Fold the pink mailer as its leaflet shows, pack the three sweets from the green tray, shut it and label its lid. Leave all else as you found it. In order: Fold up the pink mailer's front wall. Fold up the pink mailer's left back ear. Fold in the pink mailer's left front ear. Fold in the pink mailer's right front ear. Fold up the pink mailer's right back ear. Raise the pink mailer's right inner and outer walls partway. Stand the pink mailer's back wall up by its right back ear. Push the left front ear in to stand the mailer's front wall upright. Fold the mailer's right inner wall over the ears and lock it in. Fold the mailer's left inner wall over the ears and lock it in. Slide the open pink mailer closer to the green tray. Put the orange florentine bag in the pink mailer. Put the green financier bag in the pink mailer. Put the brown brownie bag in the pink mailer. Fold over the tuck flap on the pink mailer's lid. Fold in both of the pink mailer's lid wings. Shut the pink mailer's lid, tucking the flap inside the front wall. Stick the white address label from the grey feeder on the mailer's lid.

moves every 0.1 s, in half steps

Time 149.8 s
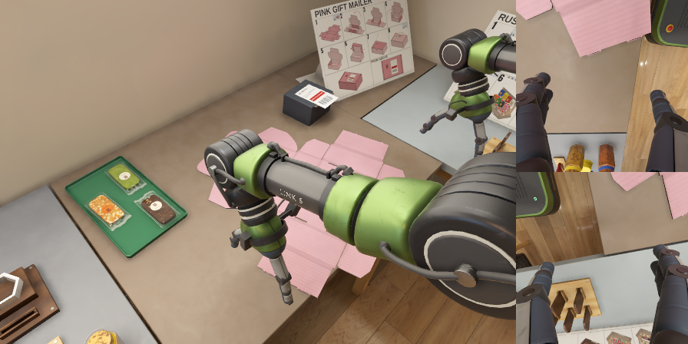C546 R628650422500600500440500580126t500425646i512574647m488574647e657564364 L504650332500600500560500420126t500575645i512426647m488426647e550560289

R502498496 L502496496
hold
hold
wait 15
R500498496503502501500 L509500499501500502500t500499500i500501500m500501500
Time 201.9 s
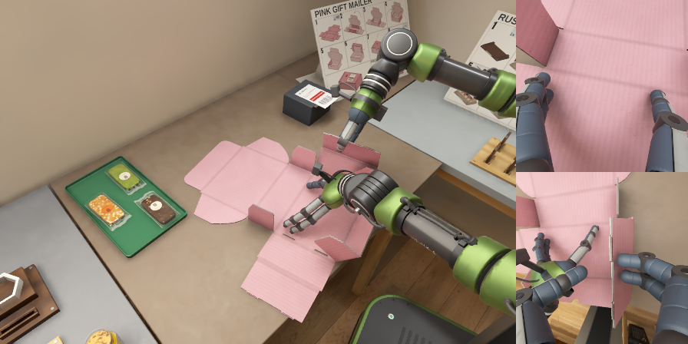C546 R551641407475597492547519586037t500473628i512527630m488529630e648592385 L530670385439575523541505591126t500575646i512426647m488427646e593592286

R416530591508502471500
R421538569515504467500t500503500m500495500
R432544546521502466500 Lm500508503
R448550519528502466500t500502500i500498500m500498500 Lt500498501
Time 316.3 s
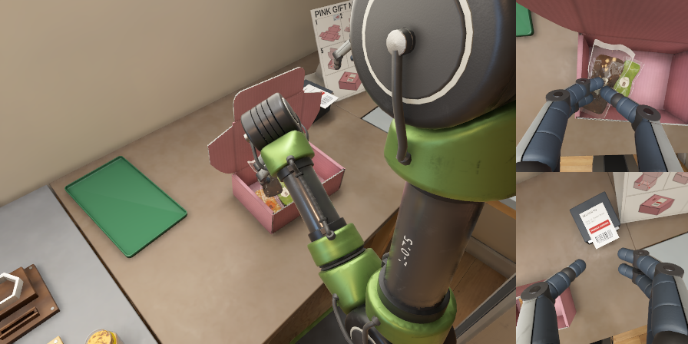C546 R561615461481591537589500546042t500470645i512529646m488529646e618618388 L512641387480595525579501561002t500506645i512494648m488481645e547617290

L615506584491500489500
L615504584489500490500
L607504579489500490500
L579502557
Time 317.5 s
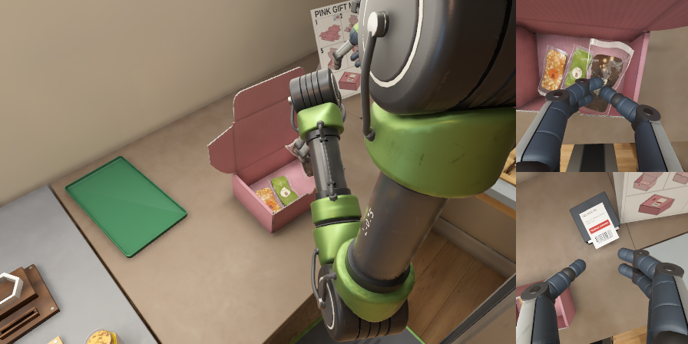C546 R561615461481591537589500546042t500470645i512529646m488529646e618619388 L533643403486597518579500561002t500506645i512493648m488481645e538619303

hold
hold
hold
hold
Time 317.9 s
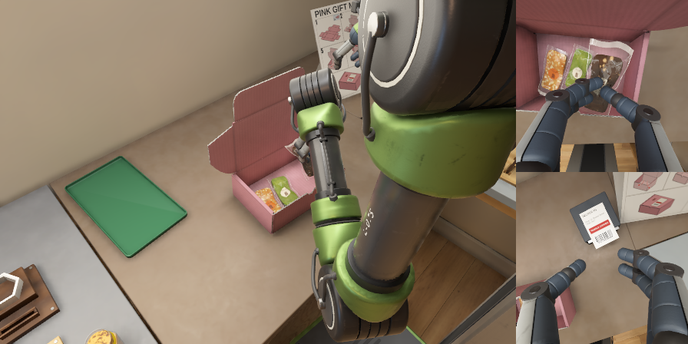C546 R561615461481591537589500546042t500470645i512529646m488529646e618619388 L533643403486597518579500561002t500506645i512493648m488481645e538619303

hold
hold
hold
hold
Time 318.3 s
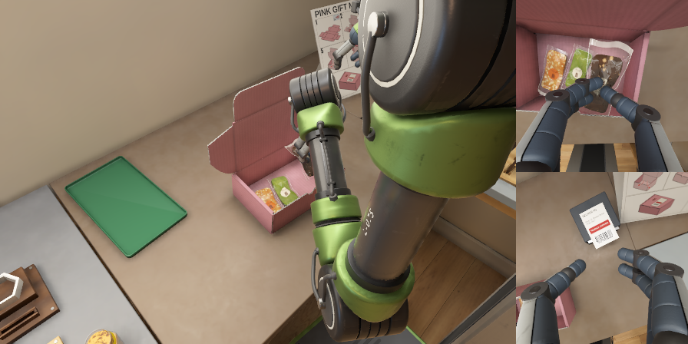C546 R561615461481591537589500546042t500470645i512529646m488529646e618619388 L533643403486597518579500561002t500506645i512493648m488481645e538619303

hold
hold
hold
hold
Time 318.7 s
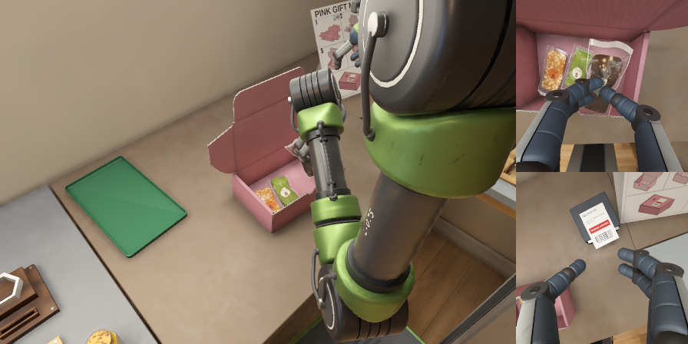C546 R561615461481591537589500546042t500470645i512529646m488529646e618619388 L533643403486597518579500561002t500506645i512493648m488481645e538619303

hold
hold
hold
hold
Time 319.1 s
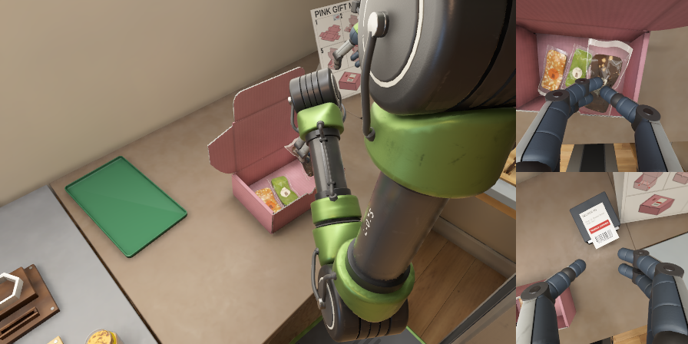C546 R561615461481591537589500546042t500470645i512529646m488529646e618619388 L533643403486597518579500561002t500506645i512492648m488481645e538619303

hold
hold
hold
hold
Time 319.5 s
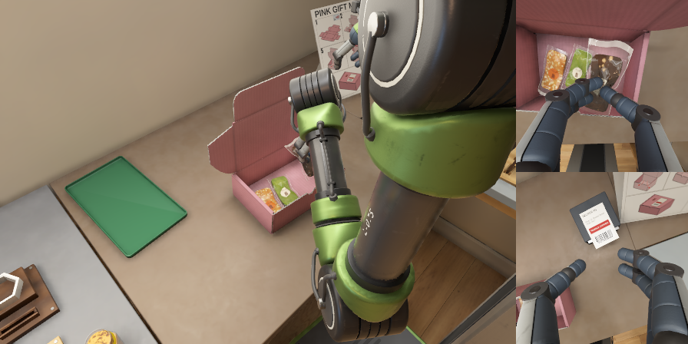C546 R561615461481591537589500546042t500470645i512529646m488529646e618619388 L533643403486597518579500561002t500506645i512492648m488481645e538619303

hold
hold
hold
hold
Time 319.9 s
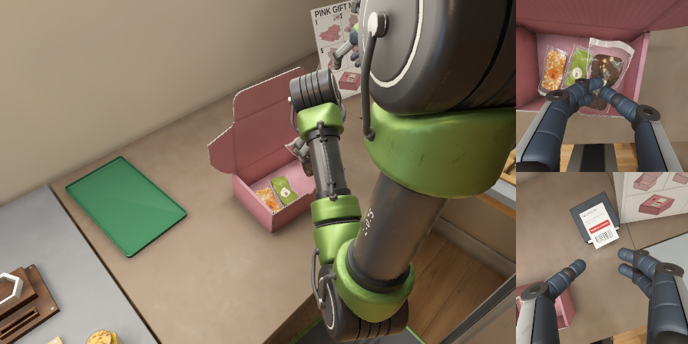C546 R561615461481591537589500546042t500470645i512529646m488529646e618619388 L533643403486597518579500561002t500506645i512492648m488481645e538619303

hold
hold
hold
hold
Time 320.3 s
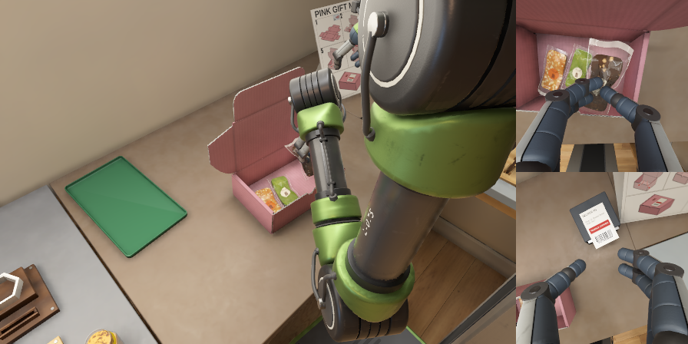C546 R561615461481591537589500546042t500470645i512529646m488529646e618619388 L533643403486597518579500561002t500506645i512492648m488481645e538619303

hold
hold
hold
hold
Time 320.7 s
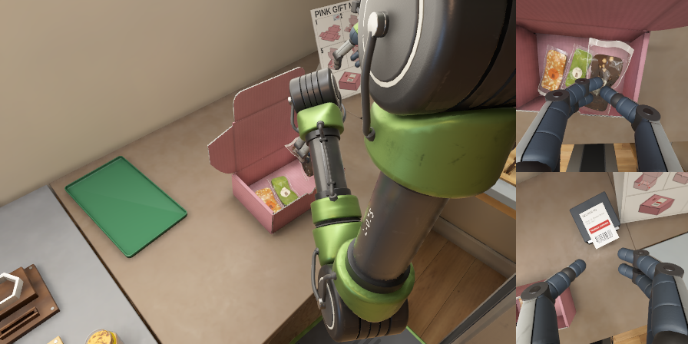C546 R561615461481591537589500546042t500470645i512529646m488529646e618619388 L533643403486597518579500561002t500506645i512492648m488481645e538619303

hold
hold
L493540507498500497500
L486584516495500496500
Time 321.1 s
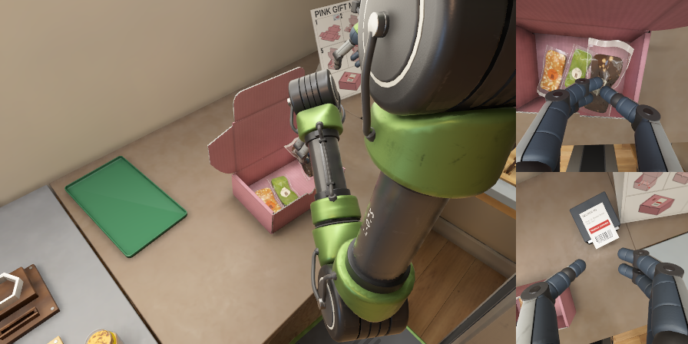C546 R561615461481591537589500546042t500470645i512529646m488529646e618618388 L533645404487598517580500561002t500506645i512492648m488481645e538619303

L486620519494500494500
L490626514494500494500
L494608506494500494500
L498582501495500496500
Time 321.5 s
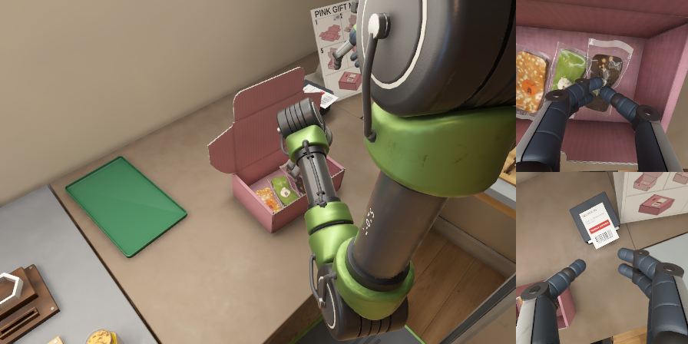C546 R561615461481591537589500546042t500470645i512529646m488529646e618619388 L531665406490599513580500561002t500506645i512492648m488481645e538620303

L499548498
hold
hold
hold
